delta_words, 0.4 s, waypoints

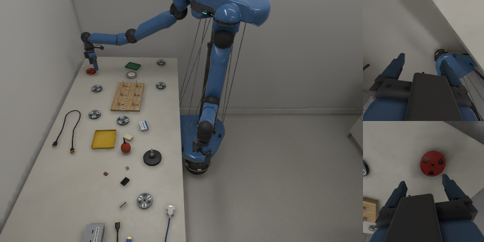R -630 989 1539, 0 100 0, -56 0 83, 94. L 144 1023 742, 0 100 0, -56 0 83, 94. Base. Camera 1056, 3 71 70, 100 -4 0

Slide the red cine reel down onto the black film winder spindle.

R down 31 L down 31 tipaway 0 B500500500
